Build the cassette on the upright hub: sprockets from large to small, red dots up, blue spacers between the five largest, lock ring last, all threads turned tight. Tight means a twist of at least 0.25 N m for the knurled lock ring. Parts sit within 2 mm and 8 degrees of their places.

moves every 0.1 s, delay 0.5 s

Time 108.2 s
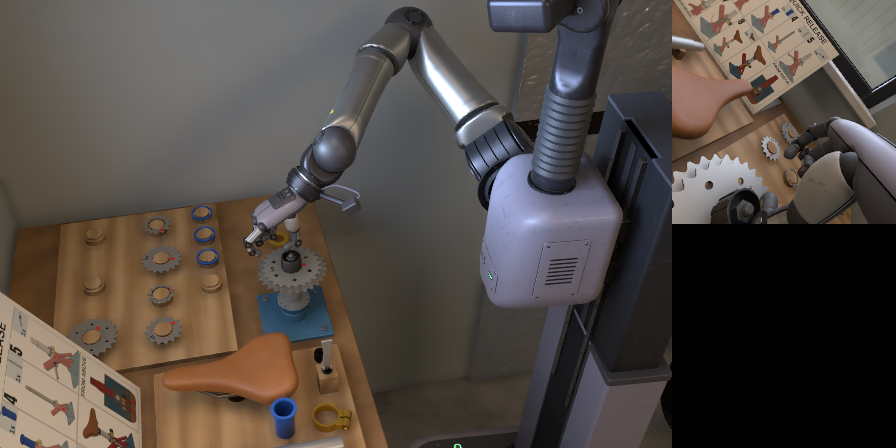C541 R474721479487598488411483458025t512512591i513563593m505538553r492536547e533666561

hold
hold
R500500499e499504501
hold
R499500499
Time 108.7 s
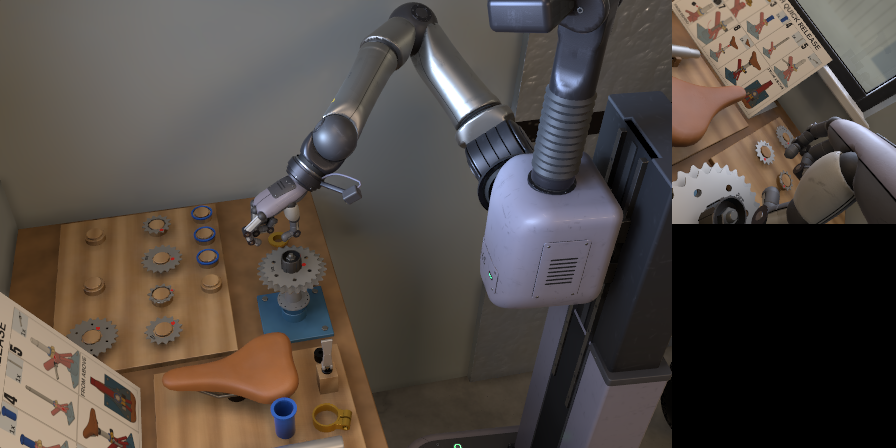C541 R475717479487598488411483457021t513516591i513563592m505536562r492533555e534664562

hold
hold
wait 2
Rt501498503i500503504m500500504
Rt501492510i501511511m499502518
Rt502482513i503520513m499519536
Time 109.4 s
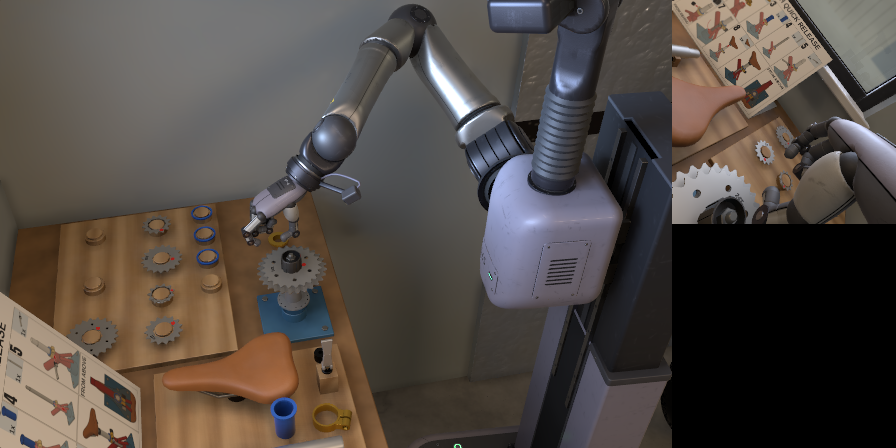C541 R474717479487598488411483457021t513516591i513563592m505536562r492533555e534665562

Rt500478510i504522508m500547538
Rt500481504i504512503m501546526
Rt498489500i504506500m501537509
Rm501517500
Rm500508499
hold
R499500501500501500500t500503501i501496500m500496500
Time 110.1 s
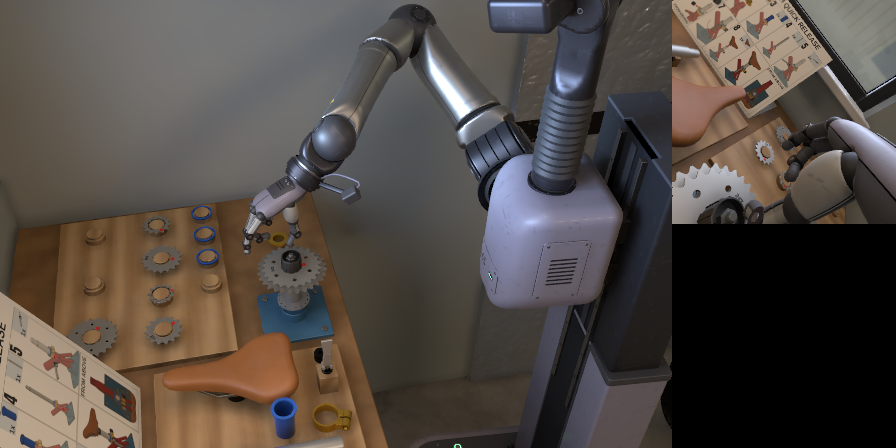C541 R474717479487598488411483457054t515501604i516583605m504551597r492533555e534665562

R490501510501506502500t500511501i501488500m500488500
R480502521501513504500m500488500
R471503530501518505500t500513500m500488500
R467504534501521506500t500510500i500494499
R465504536501522507500t500504500m500495500
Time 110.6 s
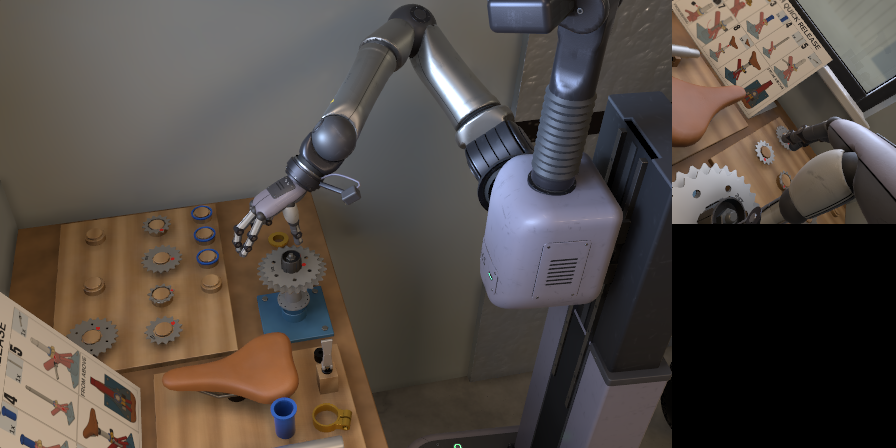C541 R474717479487598488411483457081t513490603i519587605m505589605r492533555e534665562

R464506537501523507500t500502500i500499500m500499500
R462510539501523506500t500507500i500497500m500497500
R460516540502522504500t500502500i500499500m500497500
R462526538502519502500t500506500i500495500m500496500
R467533533501514499500t500514498i499491499m500492498r500500498
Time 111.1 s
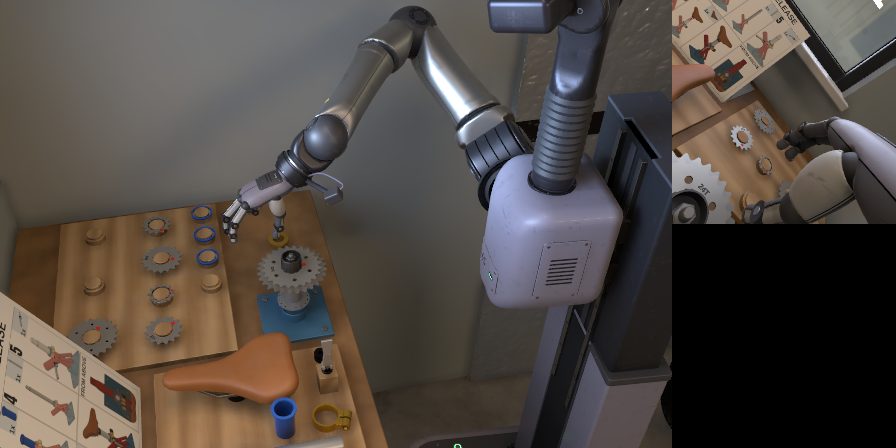C541 R466718488481598492406479474057t513504605i520574605m505574605r492533555e534666563

R475537525500509497500t500499500i499500500m500499500r500501500
R481538518500504495500i500503500e485515495
R485540514499502492500m500504501r500500501
R487542512499500488500
R490540509498500484500
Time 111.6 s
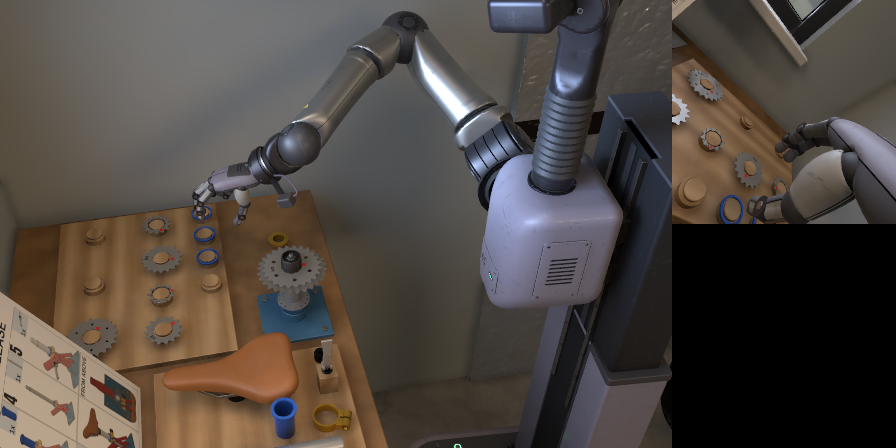C541 R449723505472596501404472504047t513510605i520570605m505570605r492533555e530668561

R493534505498500483500
R497525502498500487500
R499518500499500492500
R501510500
R501505499
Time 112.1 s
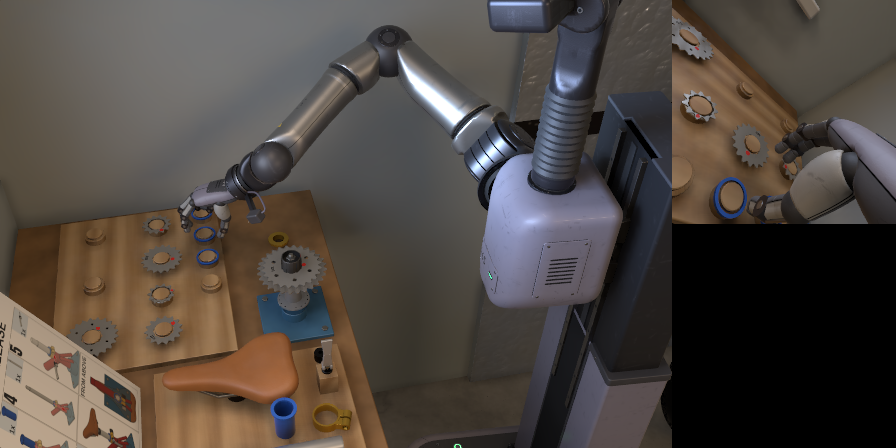C541 R440740514482598502402482512047t513510605i520569605m505569605r492534555e523674558

hold
R500499499500500500500
hold
hold
R501499499
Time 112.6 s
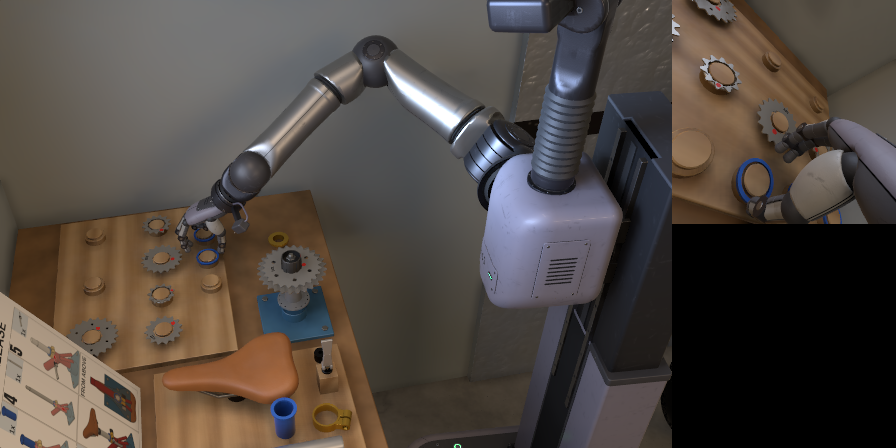C541 R439751515499600500401499512048t513509605i520570605m505570605r492534555e518675553

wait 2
R503503498
R505507497
R505510497
R503510498
R501507498
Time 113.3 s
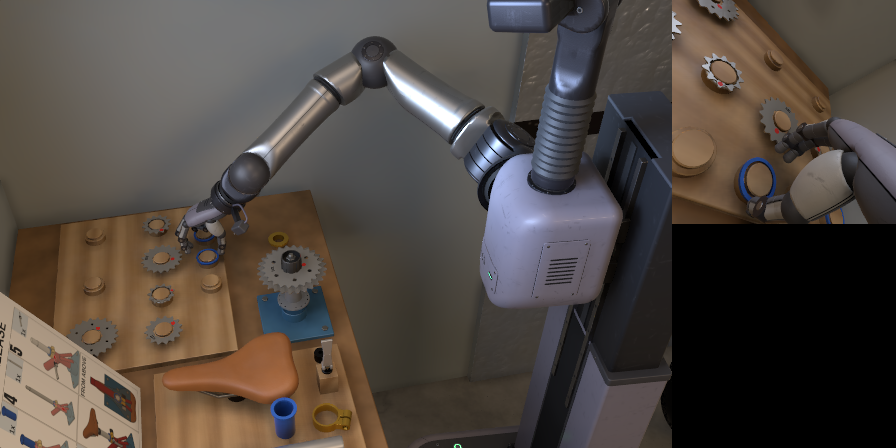C541 R439752515499600500401499512048t513509605i520570605m505570605r492534555e518676553

hold
hold
Rt500505500i500496500m500496500
Rt500506500i500495500m500495500
Ri500495500
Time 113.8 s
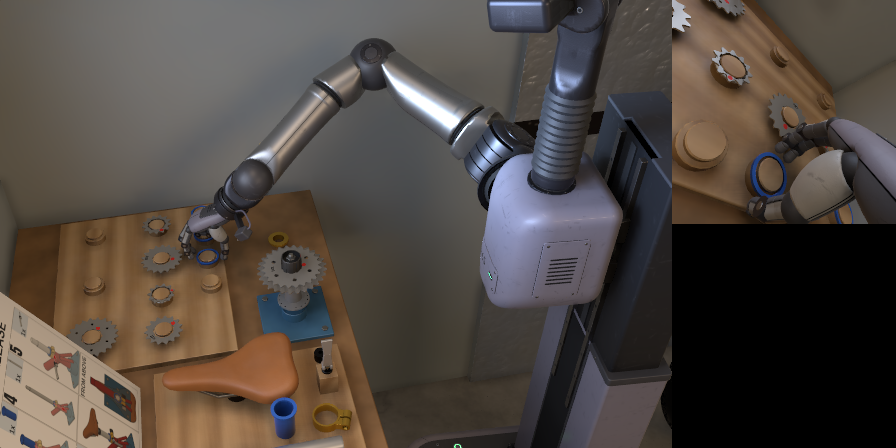C541 R440755514499600500401499512048t513509605i520570605m505570605r492534555e517676553

Rt500504500i500495500m500495500
Rt500503499i500499500m500499500
Rr500500498
R501498500t500505499i500499500m500499500
R501495500t500504500r500500498
R501492500r500501498
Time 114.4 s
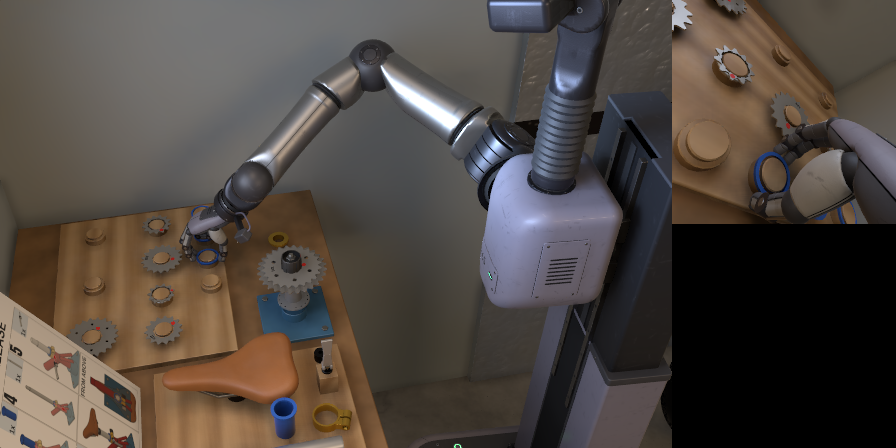C541 R440756514499600500401499512039t513514605i520565605m505565605r492534555e517677552

R501489499
R501488499
R501487499
R500487499
hold
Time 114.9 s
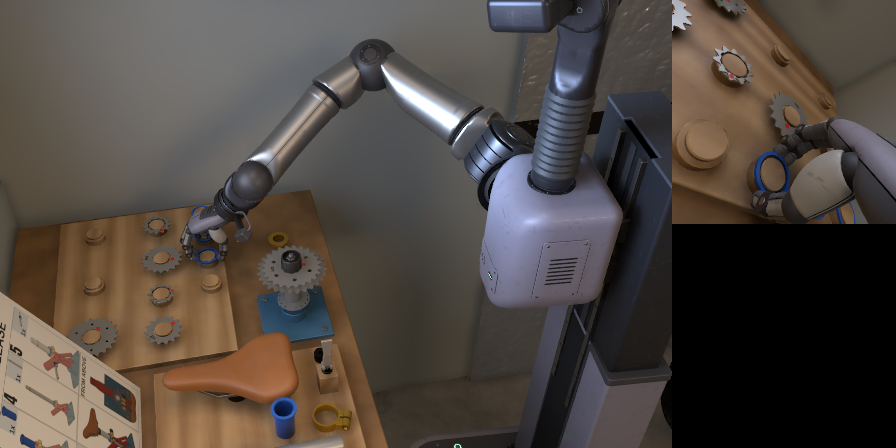C541 R440755514499600500401499512038t513515604i520565605m505565606r492534553e517677552

R500495499
hold
hold
hold
hold
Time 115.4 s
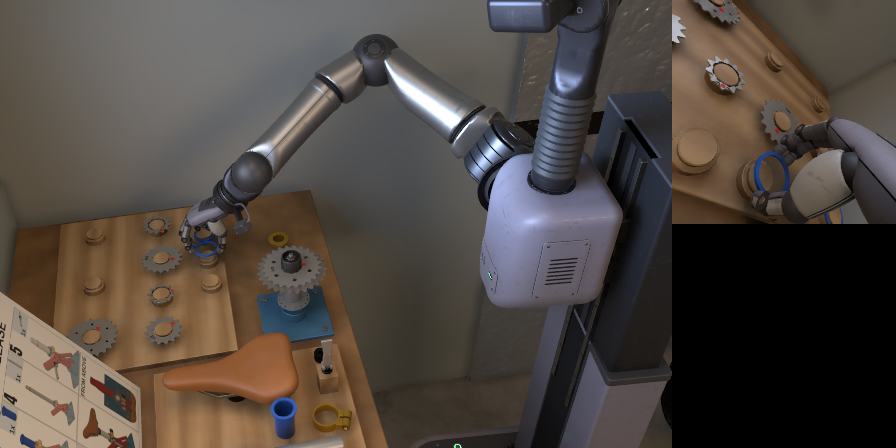C541 R440750514499600500401499512038t513515605i520565605m505565606r492535552e518675553

R510485492500499500500
R520472485500497500500
R529458478500496500500e518484511
R533453475501495500500
R534451474501495500500
R535451473501495500500
R537455471501495500500
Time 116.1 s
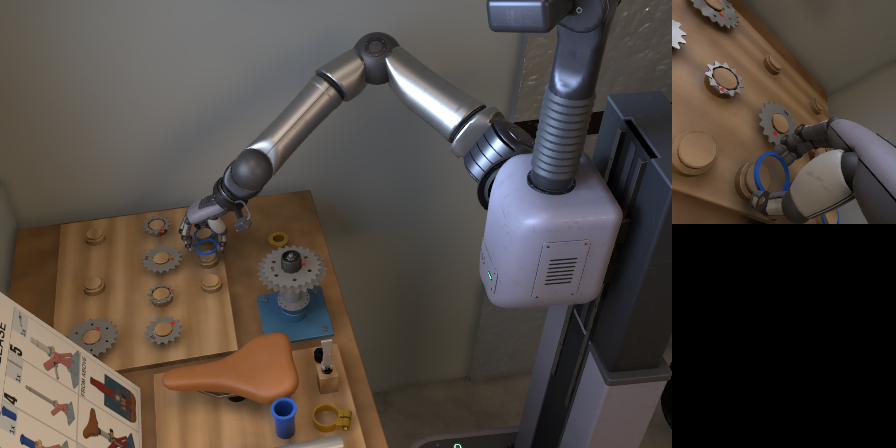C541 R442746512499600500401499511038t513515605i520565605m505565606r492535552e520672554

R540461469501495500500
R541471468501495500500e511486499
R541481468501496500500e507488497
R541489468501496499500
R540495469501496499500
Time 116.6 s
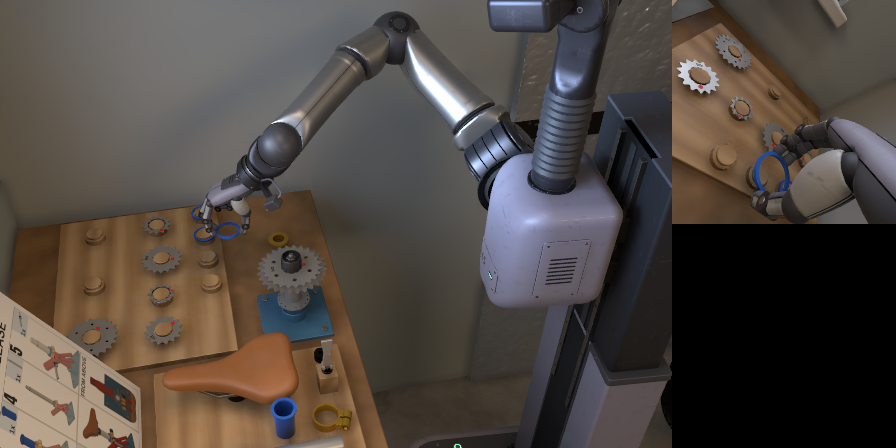C541 R456726502499600501400499504038t513515605i520565605m505565606r492535552e528664557

R537500471
R532505476500497500500
R522509483
R512511490
R505513495
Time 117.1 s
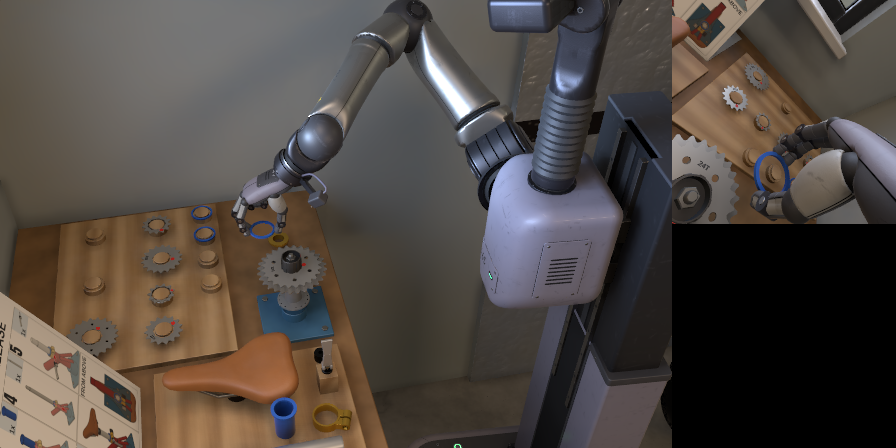C541 R472718490498600502400498498038t513515605i520565605m505565606r492535552e531659556

R502513497
R501509498
hold
hold
hold
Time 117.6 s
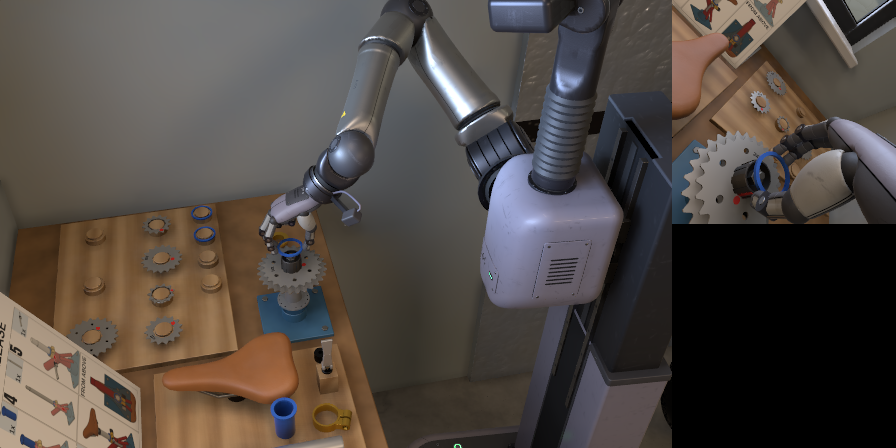C541 R482722483498600502400498495038t513515605i520565605m505565606r492535552e530655552

R500501499
R499501499501499500500
R499503499
R500503499
R500502499
hold
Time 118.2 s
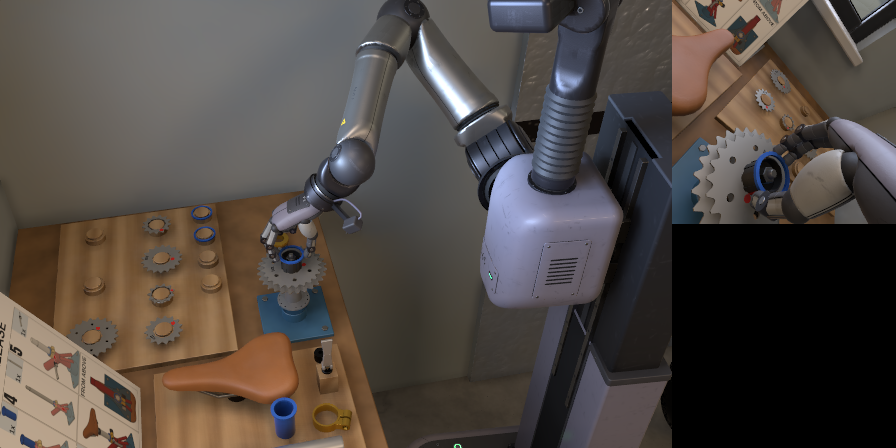C541 R483724482499600502400499495038t513515605i520565605m505565606r492535552e529656551

R500500498
hold
R501500499
hold
R501500500
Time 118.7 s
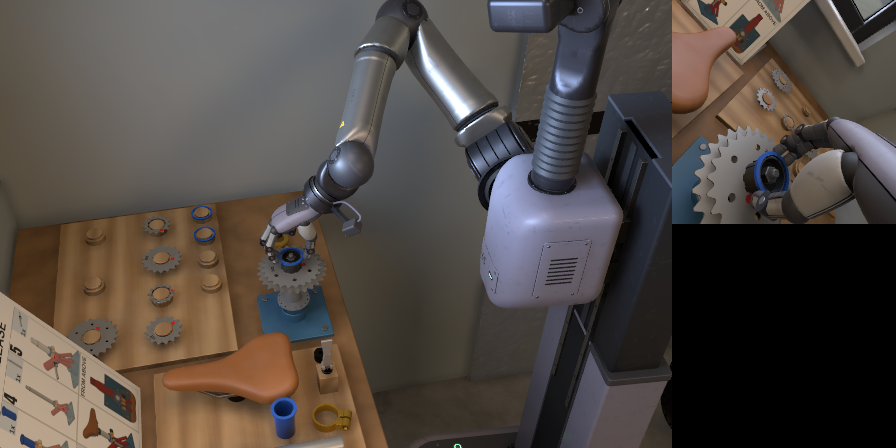C541 R482725482499600503400499494038t513515605i520565605m505565606r492535552e529656551

hold
R500500499
hold
hold
R500500499
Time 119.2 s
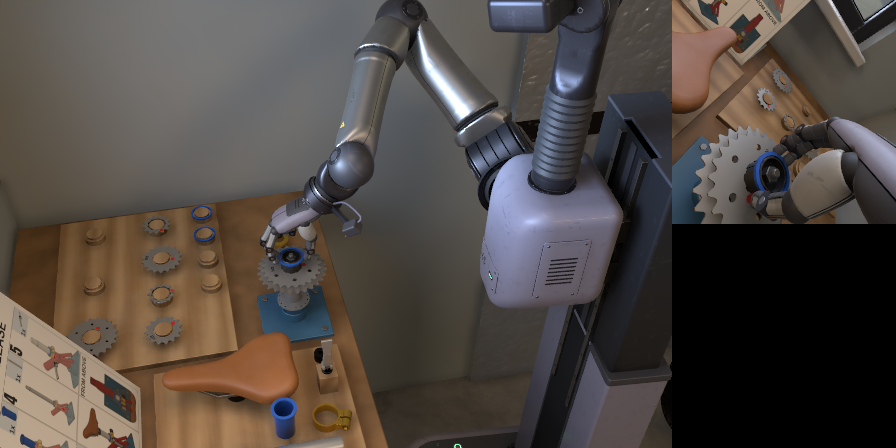C541 R482726482499600503400499494038t513515605i520565605m505565606r492535552e528656551

R500501499
R500503499
R501505499
R501507499
R501508499
R500507499t501502500m500498499
R500505499t500501500i500499500m500499500
